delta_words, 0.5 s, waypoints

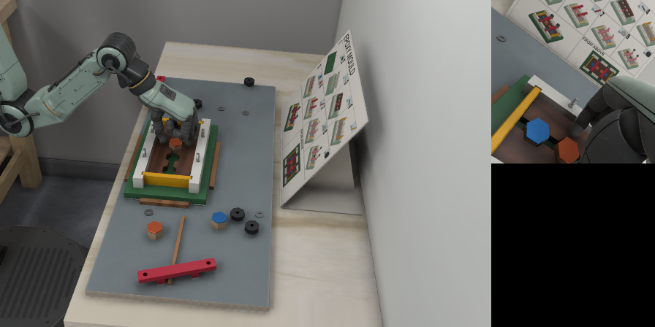R -116 818 1074, 0 100 0, 100 0 -8, 24, tips 19 26 149, 19 86 150, 8 52 83, -13 49 74. Base. Camera 892, 4 64 77, 100 -7 0

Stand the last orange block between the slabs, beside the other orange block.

R left 1 up 35 near 14 ccw 1 open 1t500499500i500501500m500500505r500499505 B500500500
